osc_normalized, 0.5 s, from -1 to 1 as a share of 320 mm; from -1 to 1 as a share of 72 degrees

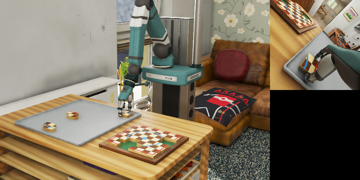R 462 20 24, 0 -2 -100, 100 4 0, 43, tips 15 7 125, 15 87 125, 7 43 74. Base. Camera 1786 1024 610, -79 -56 -27, -58 82 0

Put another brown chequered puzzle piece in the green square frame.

[0.000, 0.000, 0.000, 0.000, 0.000, 0.000, 0.24, 0.000, 0.013, 0.000, 0.000, -0.025, 0.000, 0.000, 0.000, 0.000, 0.000, 0.000, 0.000]
